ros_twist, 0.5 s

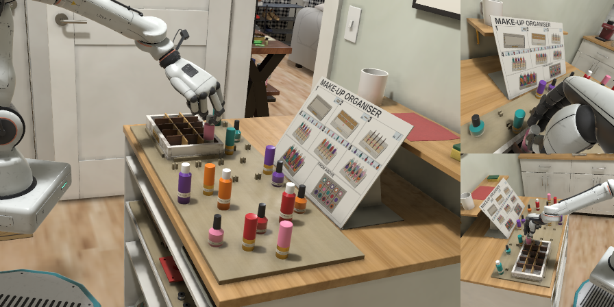R 580 259 132, 23 28 -93, 82 -56 3, 12, tips 22 50 176, 33 82 178, 9 84 178, -14 61 79, -31 59 73. Camera 702 -1221 668, -3 92 -40, 99 7 8

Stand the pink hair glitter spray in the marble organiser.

twist: {linear: {x: 0.000, y: 0.000, z: -0.007}, angular: {x: 0.00, y: 0.00, z: 0.00}}
gripper: {position: 0.014}
thumb: {thumb_x: 0.000, thumb_y: -0.023, thumb_z: 0.006}
index: {index_x: 0.002, index_y: 0.015, index_z: 0.004}
middle: {middle_x: 0.001, middle_y: 0.017, middle_z: 0.006}
ring: {ring_x: 0.000, ring_y: 0.000, ring_z: 0.000}
little: {little_x: 0.000, little_y: 0.000, little_z: 0.000}
